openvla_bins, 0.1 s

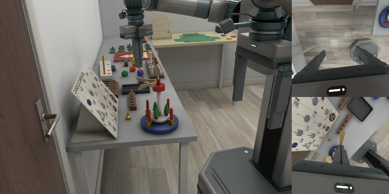R -30 -138 1047, 5 90 43, 84 -27 47, 2. L 255 27 583, 5 91 42, -22 -40 89, 128. Base. Camera 541, -4 -91 -42

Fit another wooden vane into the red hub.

137 132 116 127 142 135 0 128 128 128 128 128 128 255 128 128 128
